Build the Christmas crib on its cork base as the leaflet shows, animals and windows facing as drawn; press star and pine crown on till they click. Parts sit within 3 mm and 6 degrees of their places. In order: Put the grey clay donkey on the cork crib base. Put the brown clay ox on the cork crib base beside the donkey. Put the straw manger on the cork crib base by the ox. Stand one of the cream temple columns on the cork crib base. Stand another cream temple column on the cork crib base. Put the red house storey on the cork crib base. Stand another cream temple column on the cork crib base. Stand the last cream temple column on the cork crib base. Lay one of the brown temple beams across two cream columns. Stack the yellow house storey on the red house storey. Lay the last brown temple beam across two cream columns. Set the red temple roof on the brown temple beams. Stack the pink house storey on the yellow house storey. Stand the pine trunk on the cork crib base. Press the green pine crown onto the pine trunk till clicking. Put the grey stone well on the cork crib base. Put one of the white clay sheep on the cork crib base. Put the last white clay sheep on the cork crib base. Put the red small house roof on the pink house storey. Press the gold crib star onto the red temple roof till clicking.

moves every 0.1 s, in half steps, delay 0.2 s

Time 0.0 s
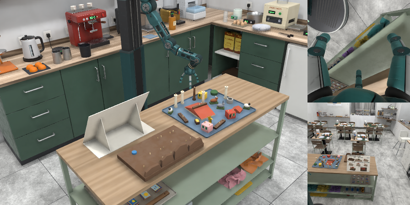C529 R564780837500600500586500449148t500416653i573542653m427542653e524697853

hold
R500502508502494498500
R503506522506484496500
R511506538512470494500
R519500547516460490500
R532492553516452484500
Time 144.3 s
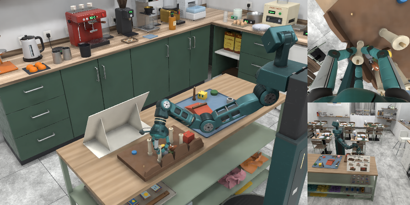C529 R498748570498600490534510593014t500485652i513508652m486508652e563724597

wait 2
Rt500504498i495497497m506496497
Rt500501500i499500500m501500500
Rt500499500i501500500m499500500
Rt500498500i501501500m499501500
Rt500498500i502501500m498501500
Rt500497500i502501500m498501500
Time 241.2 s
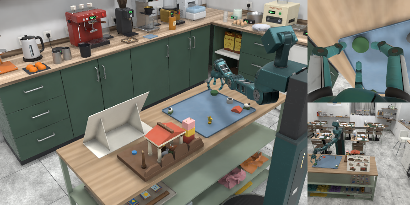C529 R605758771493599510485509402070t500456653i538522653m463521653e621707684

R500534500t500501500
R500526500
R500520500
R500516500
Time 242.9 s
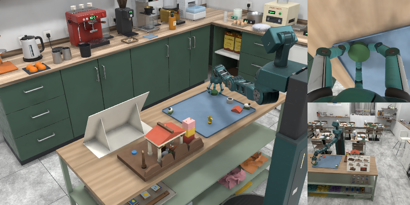C529 R605768771493599510485509402053t500466652i530518652m471517652e621709683

R500480500
R498460500
R494438500
R488424496500498500500
R474406493500494500500
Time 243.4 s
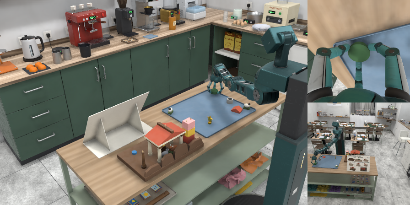C529 R605764771493599510485509402052t500466652i530518652m471517652e621709683

R458396489500492500500
R437392482500490500500
R421398476500486500500
R405408469498482500500
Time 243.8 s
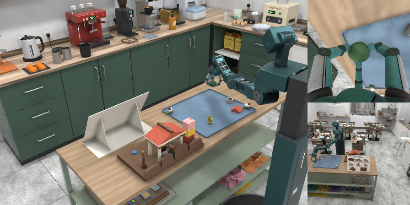C529 R600746770493599510488510401052t500466652i530518652m471517652e618704684

R397420463498482500500
R391432455500480500500
R389440451500480500500
R388448445498480500500
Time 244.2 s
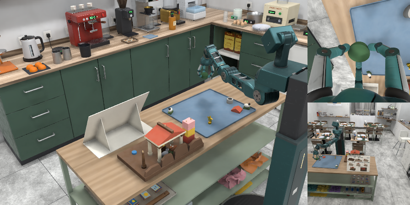C529 R581726764492599509500509400052t500466652i530518652m471517652e608691683

R388452441498478500500
R388458435500478500500
R390462429500478502500
R394466423500478502500
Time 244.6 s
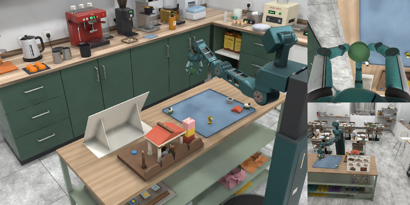C529 R557715753491599507515508401052t500466652i530518652m471517652e597680677

R398470419500478500500
R401472413500478500500
R403476407500478500500
R407478403500476500500
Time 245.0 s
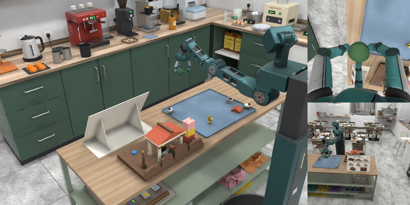C529 R535708737490599506530509405052t500466652i530518652m471517652e586674669

R411480401498476500500
R415482396498478500500
R419484394500478500500
R423486390500476500500
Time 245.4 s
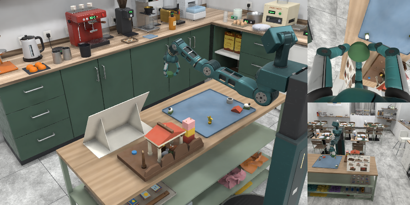C529 R515703717489599504546509412052t500466652i530518652m471517652e576671658

R431488394498478502500
R458492433498486502500
R485498476
R500500502500500500500
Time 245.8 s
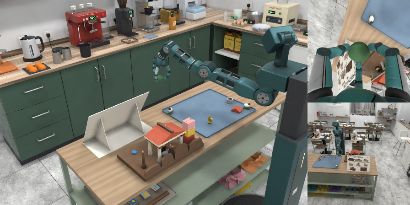C529 R499700694488599502560509420052t500466652i530517652m471517652e568669647

Rm517489494
Rm517489494
R496498490500498500500m517489494
R475496451500490500500m517489493
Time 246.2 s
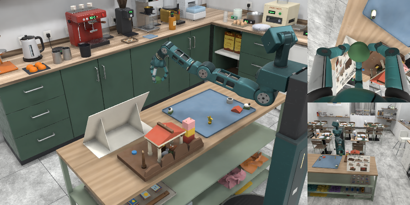C529 R497700692488599502561509422052t500466652i530517652m471517652e567669646

R451494405500482500500m517489493
R442494380500478498500m517489493
R444494374500478498500m517489493
R450494371500476500500m517488494
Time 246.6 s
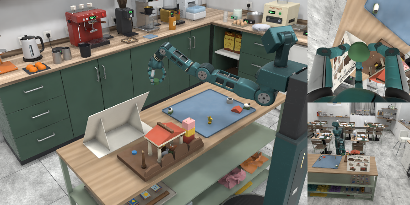C529 R492699682488599501567509426052t500466652i530517652m470517652e564670641

R454496373500476502500m517488494
R460500373500476500500m517488493
R464502369498476500500m517488493
R470502367498476500500m517488493
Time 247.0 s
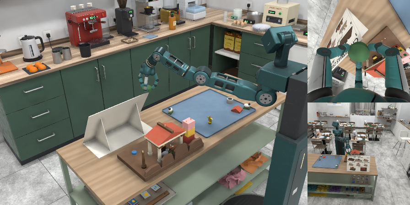C529 R481698655489599499578509438052t500466652i530517652m470517652e559669627

R476506367500478500500m517488493
R480508367500478500500m517488493
R484512366498476500500m517488493
R490514366498476500500m517488493
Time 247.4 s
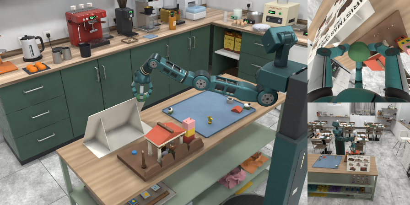C529 R474699628489599497588508452052t500466652i530517652m471517652e556669613

R494520366500478500500m517488493
R500524368500478500500m517488493
R508530370500478500500i483489494m517488493
R514540374500478500500i483489494m517488493
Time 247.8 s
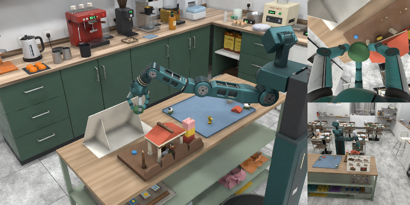C529 R471702599490599495594508468052t500466652i530517652m471517652e555671599

R519552381498478500500i484489494m517488493
R521566399498482500500i484489494m516488493
R520574421500486498500i484489494m516488493
R513576450500492498500i484489494m516488493
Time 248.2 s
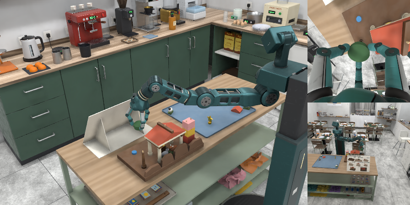C529 R474710573491599494598508483052t500466652i530517652m471517652e555681586

R507570472500494500500i484489494m516488493
R504560490i484489494m516488493
R502544496i484489494m516488493
R502524500i484489493m516488493
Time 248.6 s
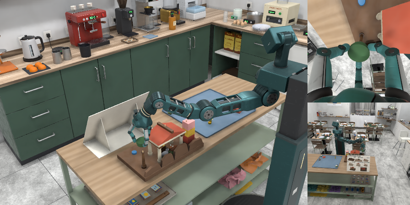C529 R477726560492599494599507490052t500466652i530517652m471517652e557695579

Ri484489493m516487493
Ri484489493m516487493
Ri484489494m516487493
Ri484489494m516487493
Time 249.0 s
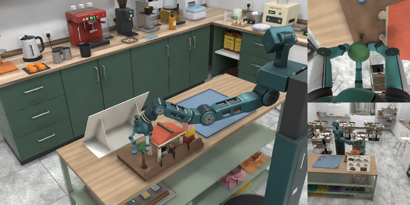C529 R477732560492599494599508491052t500466652i530517652m471517652e558700579

Ri484489494m516487493
R498502500i484489494m516487493
R498506502498500500500i484489494m516487493
R498508502i484489494m516487493
R500510502i484489494m516487493
R500510500i484489494m516487493
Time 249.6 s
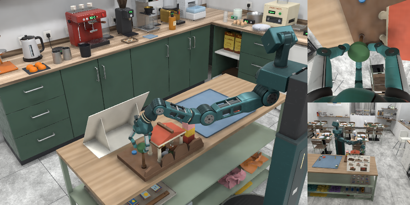C529 R477732560492599493599508491052t500466652i530517652m471517652e558700579

R500510500i484489494m516487493
R500510500i484489494m516487493
R502510502i484489494m516487493
R500508502i484489494m516487493
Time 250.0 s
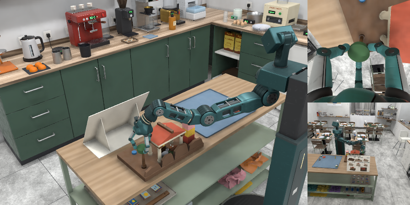C529 R476734560492599493599508491052t500466652i530517652m471517652e558702580

R500506500i484489494m516487493
R500506500i484489494m515486493
R500506500i484489494m515486493
R500508500i484489494m515486493
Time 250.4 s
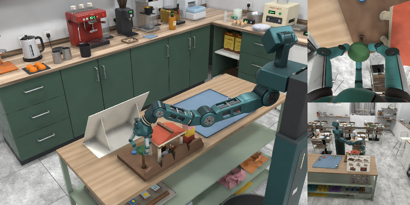C529 R476736560492599493599508491052t500466652i530517652m471517652e558703580

Ri484489494m515486493
Ri484489494m515486493
Ri484489494m515486493
Ri484489494m515486493
R498500500i484489494m515486493
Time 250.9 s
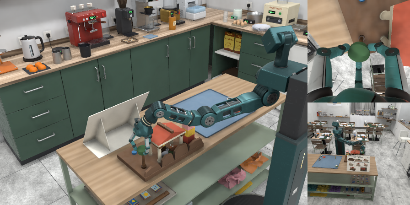C529 R477737560491599493599508491052t500466652i530517652m471517652e559703580

Ri485489494m515486493
Rt500514495i485489494m515486493
Ri485489494m515486493
Ri485489494m515486493
R500502500t500510497i489492496m511490496
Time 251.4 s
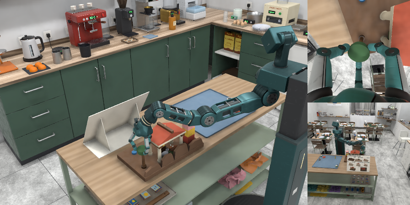C529 R476737560492599493599508491052t500466652i530517652m471517652e558703580

Rt500503499i497498499m503497499
Rt500499500i501500500m499500500
Rt500499500i501501500m499501500
Rt500498500i501501500m499501500
Rt500498500i502501500m498501500
Rt500494500i505503500m495503500
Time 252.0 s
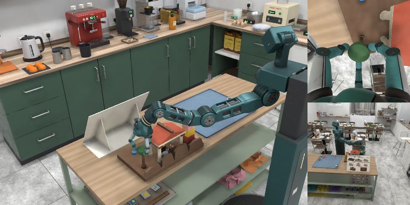C529 R476737560492599493599508491056t500464652i532518652m469518652e558703580

Rm495503500
hold
hold
R500496500
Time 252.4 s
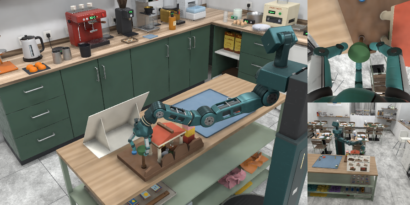C529 R476737560492599493599507491065t500459652i535520652m465520652e558703580

R500482500
R502462502
R500438510500502500500
R499422522500504498500
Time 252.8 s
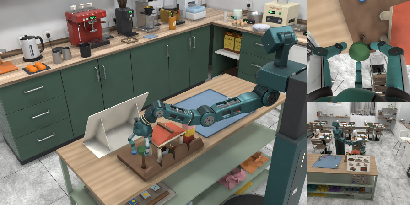C529 R476735560492599493599508491068t500458652i537521652m463521652e558702580

R495412548500508498500
R494410574500514500500
R493422602500520500500
R496436620500522498500
